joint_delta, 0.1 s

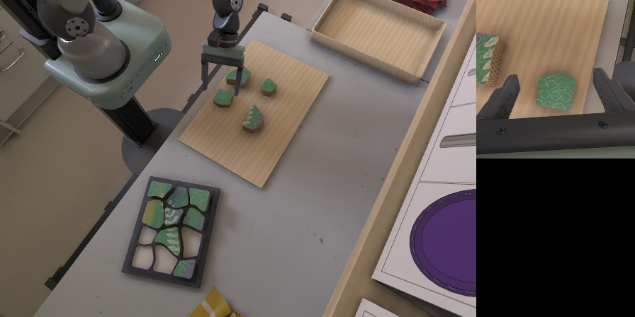R joints -69 36 -32 130 149 -37 137, 373 118 79, 21 -58 -79, -94 -34 0, 84. Torso joints 527. Camera 673 -229 758, -20 26 -94, 85 53 -3

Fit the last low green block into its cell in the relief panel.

R502513508495505507505500
